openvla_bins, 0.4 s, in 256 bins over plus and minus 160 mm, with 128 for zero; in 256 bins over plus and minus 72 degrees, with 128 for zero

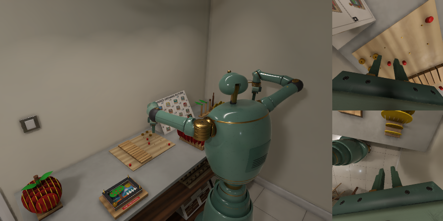R 728 -92 1672, 2 90 44, 37 -41 83, 18. L -103 162 1647, -1 90 44, -1 44 -90, 34. Base. Camera 952, -2 -90 -44

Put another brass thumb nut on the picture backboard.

128 128 128 128 128 128 43 104 100 144 130 151 146 78 128 128 128
